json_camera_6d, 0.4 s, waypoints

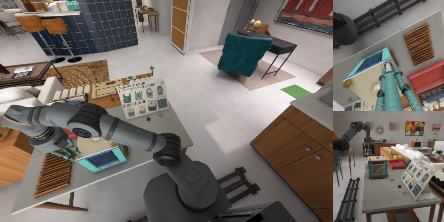R -475 224 614, 0 68 73, -79 45 -42, 25. Base. Camera 874, 0 -67 -74
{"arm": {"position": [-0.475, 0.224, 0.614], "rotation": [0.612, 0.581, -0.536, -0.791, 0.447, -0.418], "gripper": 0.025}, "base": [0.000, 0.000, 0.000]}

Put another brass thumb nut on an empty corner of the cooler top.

{"arm": {"position": [-0.478, 0.227, 0.631], "rotation": [0.613, 0.581, -0.536, -0.790, 0.446, -0.420], "gripper": 0.000}, "base": [0.000, 0.000, 0.000]}
